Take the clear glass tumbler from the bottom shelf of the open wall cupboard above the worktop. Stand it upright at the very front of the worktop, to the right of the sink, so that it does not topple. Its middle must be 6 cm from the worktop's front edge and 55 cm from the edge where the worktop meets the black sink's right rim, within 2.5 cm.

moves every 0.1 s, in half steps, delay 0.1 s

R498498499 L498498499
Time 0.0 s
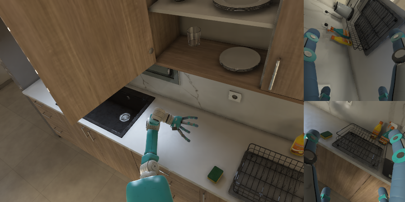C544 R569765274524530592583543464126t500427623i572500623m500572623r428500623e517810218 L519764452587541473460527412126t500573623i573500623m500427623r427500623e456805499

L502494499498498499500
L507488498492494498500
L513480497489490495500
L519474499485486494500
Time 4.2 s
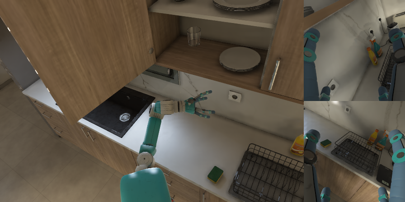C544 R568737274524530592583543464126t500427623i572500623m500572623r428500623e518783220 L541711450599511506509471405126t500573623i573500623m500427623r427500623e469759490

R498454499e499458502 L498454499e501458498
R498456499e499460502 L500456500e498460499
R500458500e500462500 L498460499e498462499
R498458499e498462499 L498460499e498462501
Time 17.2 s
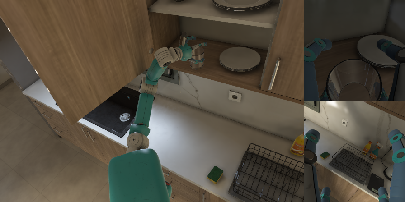C544 R569693274524530592583543464126t500427623i572500623m500572623r428500623e517738220 L533657490580527553555432452098t500553623i553500623m500442622r443500623e465705487

L507504417500538500500m500538496r537500496
L507508423500538500500r538500495
L508512427500538500500m500539495
L509516432499536502500m500540495r539500495
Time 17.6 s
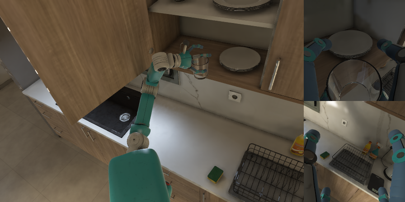C544 R569693274524530592583543464126t500427623i572500623m500572623r428500623e517738220 L536659470593527525537432437097t500553623i553500623m500442622r443500623e467707487

L507520438499536502500m500541494r540500494
L505528443500538500500
L503536451498538499500m500542494r541500494
L503546461498538499500
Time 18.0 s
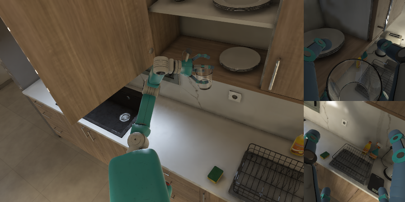C544 R569693274524530592583543464126t500427623i572500623m500572623r428500623e517738220 L539665456596527499518432429097t500553623i553500623m500443623r443500622e467712490

L500556471500536500500m500543493r542500494
L496570484500534500500r542500493e453552528
L491578495499532502500m500543493r543500493e432552529
L487578503499528502500e433550523
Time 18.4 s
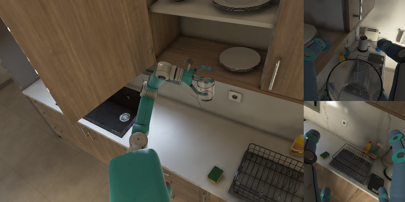C544 R569693274524530592583543464126t500427623i572500623m500572623r428500623e517738220 L539677450593527476501432427097t500553623i553500623m500443623r443500622e461720494

L486572506500522500500e462562518
L489570511500518500500e491584516
L487578517500518500500e503598511
L481592524500518500500
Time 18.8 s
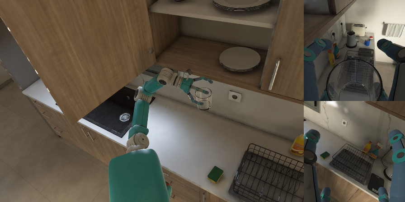C544 R568693274524530592583543464126t500427623i572500623m500572623r428500623e517738220 L537695450587527459487432428097t500553623i553500623m500443623r443500622e452740499

L474598526500516500500
L471596523500514500500
L470598519500512500500
L471600515499512502500
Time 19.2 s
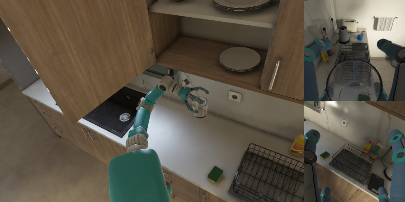C544 R568693274524530592583543464126t500427623i572500623m500572623r428500623e517738220 L532717455581527448478432430097t500553623i553500623m500443623r443500623e448766497

L470600510499512502500
L467598505500512500500
L465598499500512500500
L463598492500512500500
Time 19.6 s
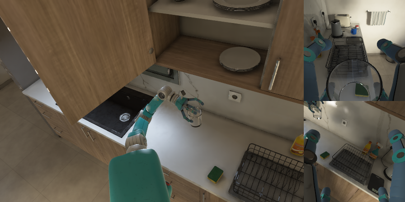C544 R569693274524530592583543464126t500427623i572500623m500572623r428500623e517738220 L525740457576527441472432432097t500553623i553500623m500443623r443500622e440787488

L464596488500510500500
L463598483502510501500
L464596482502510501500
L463596477499510502500
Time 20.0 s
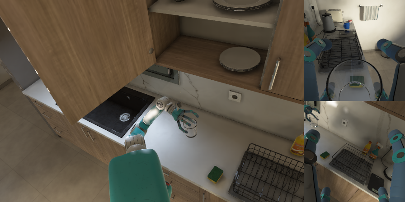C544 R569693274524530592583543464126t500427623i572500623m500572623r428500623e517738220 L519759455572527436467432434097t500553623i553500623m500443623r443500622e431799479

L463596475499510502500e451550430
L466594474502510501500e453542429
L468594472502510501500
L468594474500508500500
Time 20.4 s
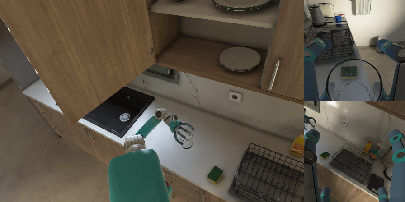C544 R569693274524530592583543464126t500427623i572500623m500572623r428500623e517738220 L510784449566527430462432437097t500553623i553500623m500443623r443500622e418811460

L470596475500508500500
L472596474
L477594477501506502500
L481588480
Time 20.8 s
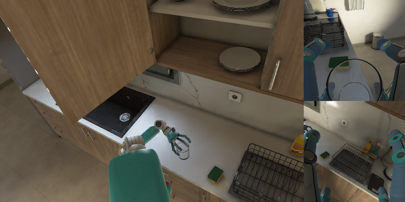C544 R568693274524530592583543464126t500427623i572500623m500572623r428500623e517738220 L504806443563527427458432440097t500553623i553500623m500443623r443500622e409815446

L485576486500504500500
L490564491
L495548496
L499534498e504506487
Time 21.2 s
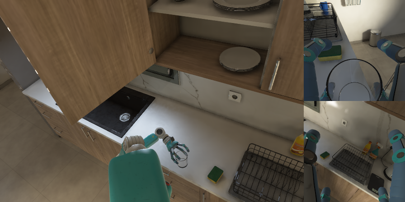C544 R568693274524530592583543464126t500427623i572500623m500572623r428500623e517738220 L501822440561526425457432441097t500553623i553500623m500443623r443500622e407816440

L498518499e505504491
hold
hold
L500498500
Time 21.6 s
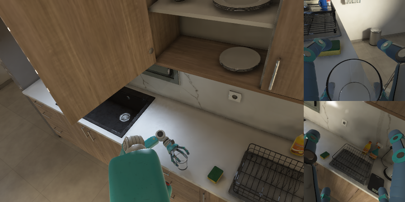C544 R569693274524530592583543464126t500427623i572500623m500572623r428500623e517738220 L501826440561527425457432441097t500553623i553500623m500443623r443500623e408816439

L502508499
L505518497
L505520495
L505516497
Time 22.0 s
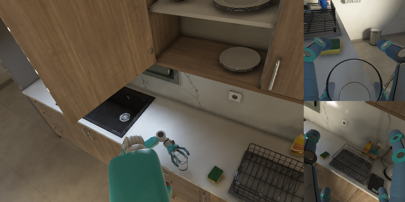C544 R569693274524530592583543464126t500427623i572500623m500572623r428500623e517738220 L502829440561527425457432441097t500553623i553500623m500443623r443500623e409817438

L502512499
L500510500
L498510501
L498512501
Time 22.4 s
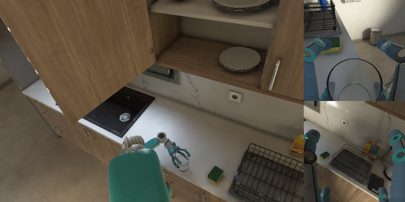C544 R568693274524530592583543464126t500427623i572500623m500572623r428500623e517738220 L502831439561526425457432441096t500553623i553500623m500443623r443500623e409817438

L499512502
hold
L499512502501500502500
hold
Lt500506500i506500500m500537497r538500497
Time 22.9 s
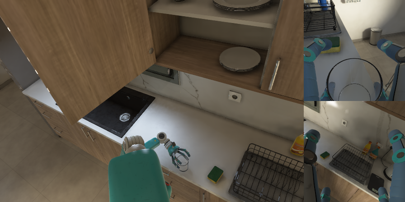C544 R568693274524530592583543464126t500427623i572500623m500572623r428500623e517738220 L502831439561527425457432441096t500553623i553500623m500443623r443500622e410817438

Lt500514500i515500500m500530503r530500503
Lt500518500i519500500m500523507r524500507
Lm500519507r519500507
Lm500516506r516500506
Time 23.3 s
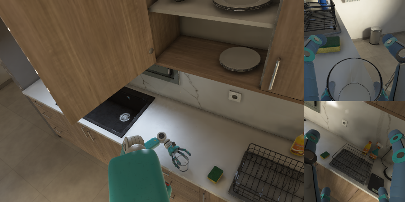C544 R568693274524530592583543464126t500427623i572500623m500572623r428500623e517738220 L502831440561527425457432440113t500569623i569500624m500442626r442500626e409817439

Lt500502500m500513504r514500504
L503510497m500511503r512500503
Lm500508502r510500502
Lm500506501r507500502
